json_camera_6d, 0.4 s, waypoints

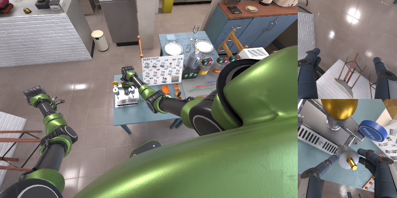R -154 -90 1001, 18 24 95, 63 -78 8, 49, tips 0 -34 145, 12 33 147, -12 33 147. L -688 60 833, -35 10 93, 36 93 3, 126, tips 0 75 145, 12 -74 147, -12 -74 147. Base. Head -27 63. Camera 1816, 0 -45 -89
{"right": {"position": [-0.154, -0.090, 1.001], "rotation": [-0.758, -0.585, 0.288, 0.627, -0.775, 0.075], "gripper": 0.049, "thumb": [0.000, -0.034, 0.145], "index": [0.012, 0.033, 0.147], "middle": [-0.012, 0.033, 0.147]}, "left": {"position": [-0.688, 0.060, 0.833], "rotation": [0.864, -0.350, 0.362, 0.364, 0.931, 0.033], "gripper": 0.126, "thumb": [0.000, 0.075, 0.145], "index": [0.012, -0.074, 0.147], "middle": [-0.012, -0.074, 0.147]}, "base": [0.000, 0.000, 0.000], "head": [-0.464, 1.100]}

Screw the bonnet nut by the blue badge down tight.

{"right": {"position": [-0.152, -0.089, 1.002], "rotation": [-0.961, 0.248, -0.124, -0.266, -0.950, 0.160], "gripper": 0.050, "thumb": [0.000, -0.034, 0.145], "index": [0.012, 0.033, 0.147], "middle": [-0.012, 0.033, 0.147]}, "left": {"position": [-0.688, 0.060, 0.833], "rotation": [0.864, -0.350, 0.362, 0.364, 0.931, 0.033], "gripper": 0.126, "thumb": [0.000, 0.075, 0.145], "index": [0.012, -0.074, 0.147], "middle": [-0.012, -0.074, 0.147]}, "base": [0.000, 0.000, 0.000], "head": [-0.467, 1.100]}
